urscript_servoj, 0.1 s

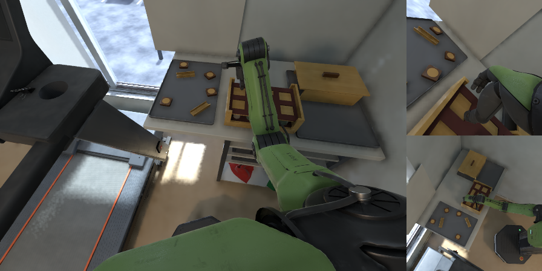R joints 39 17 90 -93 7, 634 -322 129, -3 -15 -99, 96 -28 1, 52, tips 15 14 124, 24 81 125, 7 81 125, -10 40 63. Torso joints 659. Base. Camera 118 -18 600, 52 -14 -84, -26 -97 0
servoj([0.6754, 0.2960, 1.5721, -1.6284, 0.1265])
rq_move(117)
set_thumb([0.015, 0.014, 0.124])
set_index([0.024, 0.081, 0.125])
set_middle([0.007, 0.081, 0.125])
set_ring([-0.010, 0.040, 0.063])
set_torso([0.659])
set_base([0.000, 0.000, 0.0000])

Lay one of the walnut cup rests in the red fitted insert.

servoj([0.7817, 0.1976, 1.3741, -1.5236, 0.1097])
rq_move(100)
set_thumb([0.015, 0.010, 0.124])
set_index([0.024, 0.083, 0.125])
set_middle([0.007, 0.084, 0.125])
set_ring([-0.010, 0.041, 0.066])
set_base([0.000, 0.000, -0.0002])
